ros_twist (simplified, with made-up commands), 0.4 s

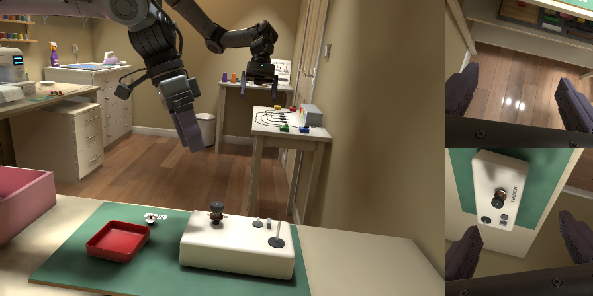R 331 -469 1005, 40 -8 -91, -35 91 -24, 94. L 455 3 1034, 1 -69 -72, -100 -5 3, 94. Base. Camera 441 -1013 1190, -9 94 -33, 99 12 7

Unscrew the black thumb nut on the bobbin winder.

right_twist: {linear: {x: 0.037, y: -0.017, z: -0.024}, angular: {x: 0.49, y: -0.02, z: -1.75}}
right_gripper: {position: 0.094}
left_twist: {linear: {x: 0.000, y: 0.000, z: 0.000}, angular: {x: 0.00, y: 0.00, z: 0.00}}
left_gripper: {position: 0.094}
cmd_vel: {linear: {x: 0.000, y: 0.000}, angular: {z: 0.000}}
